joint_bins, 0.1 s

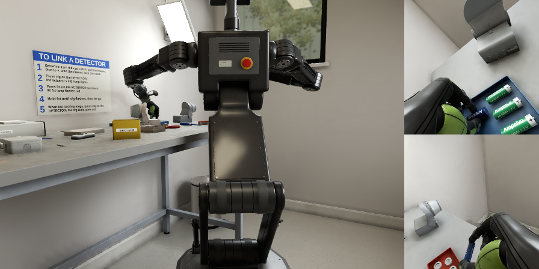R joints 62 45 -66 130 36 -65 109, 455 -26 1023, 12 70 -70, 99 -17 0, 19, tips 15 23 125, 15 71 125, 7 44 67, -10 42 60, -22 40 54. L joints 68 54 -74 54 103 -51 -40, 601 434 868, -1 1 -100, -88 48 1, 0, tips 15 -36 123, 17 -58 125, 6 -44 70, -10 -40 62, -21 -40 55. Torso joints 426. Base. Camera -1201 132 988, 99 0 -12, 0 -100 -1

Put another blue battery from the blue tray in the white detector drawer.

128 128 128 128 128 128 128 42 128 128 128 128 128 128 128 128 128 128 128 128 128 128 128 130 129 128 129 127 126 130 0 128 128 128 128 128 128 128 128 127 128 128 127 128 128 127 128 128 128 128
